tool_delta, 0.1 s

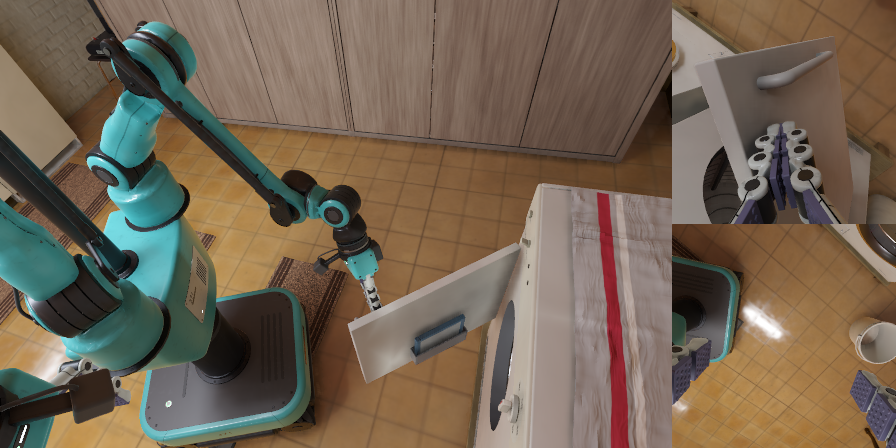R -281 397 49, 0 100 0, 13 0 -99, 116. L -33 788 393, 18 90 -40, -36 44 82, 0. Camera 1500, -12 77 63, 99 15 0

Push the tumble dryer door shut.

R500500500500500500500 L496437530509489480501
